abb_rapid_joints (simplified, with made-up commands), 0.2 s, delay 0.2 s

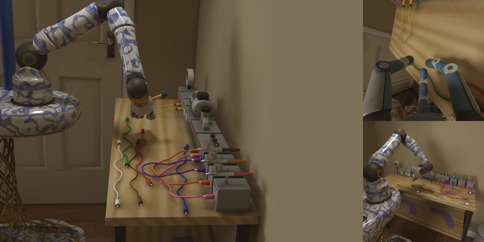R joints -3 50 -38 111 -102 -84 -159, 494 16 81, 15 75 -64, -15 -62 -77, 24, tips 0 -32 147, 12 6 146, -12 7 147. Torso joints 532. Base. Camera 421 -1585 660, 13 93 -35, 99 -11 6
MoveAbsJ [-3.4,50.3,-37.8,111.4,-102.5,-83.7,-159.4], v10, fine, tool0;
g_MoveTo 23.7;
Set_thumb [0.0,-31.7,146.5];
Set_index [12.2,6.5,146.5];
Set_middle [-12.2,7.0,146.6];
Set_torso [531.6];
Set_base [0.0,0.0,0.0];

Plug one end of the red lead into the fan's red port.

MoveAbsJ [3.7,58.4,-37.0,98.2,-112.4,-90.5,-164.8], v300, fine, tool0;
Set_thumb [0.0,-31.6,146.0];
Set_index [12.7,6.8,146.3];
Set_middle [-12.2,7.1,146.5];
